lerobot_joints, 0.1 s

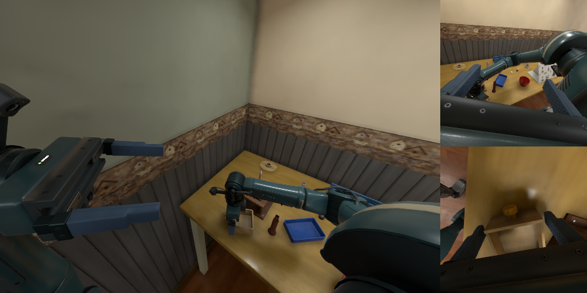R joints 36 45 -57 102 -127 88 -11, 413 -230 29, 0 0 -100, 84 -54 0, 103. L joints 40 -8 -6 133 87 -105 172, 290 -14 468, -14 -97 -22, -99 15 -2, 110. Torso joints 466. Base. Camera 111 -37 614, 77 -34 -54, -41 -91 0
{"right_j1.pos": 36.1, "right_j2.pos": 44.9, "right_j3.pos": -57.0, "right_j4.pos": 101.8, "right_j5.pos": -126.5, "right_j6.pos": 87.7, "right_j7.pos": -10.7, "right_grip.pos": 94, "left_j1.pos": 40.0, "left_j2.pos": -7.8, "left_j3.pos": -5.8, "left_j4.pos": 132.7, "left_j5.pos": 87.0, "left_j6.pos": -104.6, "left_j7.pos": 172.1, "left_grip.pos": 100, "t1.pos": 465.6, "forward.pos": 0.0, "left.pos": 0.0, "turn_left.pos": 0.0}

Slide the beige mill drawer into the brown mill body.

{"right_j1.pos": 35.9, "right_j2.pos": 44.8, "right_j3.pos": -57.1, "right_j4.pos": 101.6, "right_j5.pos": -126.7, "right_j6.pos": 87.4, "right_j7.pos": -10.7, "right_grip.pos": 94, "left_j1.pos": 40.0, "left_j2.pos": -7.8, "left_j3.pos": -5.8, "left_j4.pos": 132.7, "left_j5.pos": 87.0, "left_j6.pos": -104.6, "left_j7.pos": 172.1, "left_grip.pos": 100, "t1.pos": 465.6, "forward.pos": 0.0, "left.pos": 0.1, "turn_left.pos": 0.0}
